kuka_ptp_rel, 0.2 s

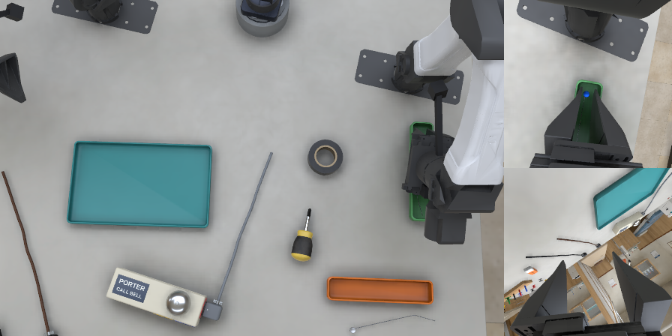R joints -40 -17 127 49 42 -31, 311 -363 926, 66 42 -62, -18 89 41, 75. L joints -14 7 131 67 92 -4, 170 338 822, -42 -6 -90, -16 99 1, 19. Camera 505 104 1782, -20 -5 -98, -24 97 0

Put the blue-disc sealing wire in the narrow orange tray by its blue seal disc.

L: PTP_REL {A1 0.00, A2 0.35, A3 0.53, A4 -0.76, A5 0.06, A6 -0.02}
